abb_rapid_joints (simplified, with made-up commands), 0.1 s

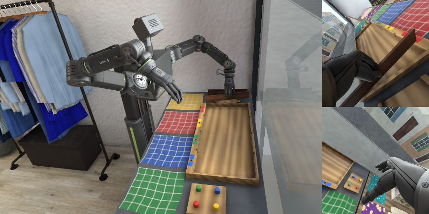R joints 37 128 -15 108 124 -67 6, 361 -438 473, 0 0 -100, 100 0 0, 81, tips 13 -10 103, 18 89 104, 3 90 105, -11 90 102, -24 88 86. L joints 97 74 -120 104 124 -47 -71, 430 289 102, 0 0 -100, -17 99 0, 1, tips 15 -34 104, 18 -49 106, 3 -47 105, -10 -45 101, -23 -44 91. Torso joints 741. Base. Camera 692 -1072 844, -43 75 -49, 90 42 -15
T_ROB_R: MoveAbsJ [36.8,127.6,-14.8,108.4,124.0,-67.3,6.4], v10, fine, tool0;
T_ROB_R: g_MoveTo 80.6;
T_ROB_R: Set_thumb [12.5,-10.3,103.3];
T_ROB_R: Set_index [17.8,89.0,104.3];
T_ROB_R: Set_middle [3.3,89.6,105.3];
T_ROB_R: Set_ring [-10.6,89.9,102.2];
T_ROB_R: Set_little [-23.7,87.8,85.8];
T_ROB_L: MoveAbsJ [96.6,73.8,-120.3,104.2,123.8,-47.1,-71.3], v10, fine, tool0;
T_ROB_L: g_MoveTo 1.4;
T_ROB_L: Set_thumb [14.7,-33.9,104.3];
T_ROB_L: Set_index [18.1,-48.8,105.7];
T_ROB_L: Set_middle [3.3,-47.0,104.8];
T_ROB_L: Set_ring [-9.8,-45.5,100.9];
T_ROB_L: Set_little [-22.7,-43.5,90.9];
Set_torso [740.5];
Set_base [0.0,0.0,0.0];

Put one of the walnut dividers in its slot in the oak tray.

T_ROB_R: MoveAbsJ [36.9,127.6,-14.8,108.5,124.0,-67.3,6.4], v10, fine, tool0;
T_ROB_L: MoveAbsJ [96.4,69.2,-120.5,106.7,121.2,-42.7,-64.5], v200, fine, tool0;
T_ROB_L: g_MoveTo 0.0;
T_ROB_L: Set_thumb [17.2,-67.6,83.8];
T_ROB_L: Set_index [16.0,-26.2,93.9];
T_ROB_L: Set_middle [4.4,-37.3,99.2];
T_ROB_L: Set_ring [-9.5,-42.9,99.8];
T_ROB_L: Set_little [-22.4,-43.7,91.0];
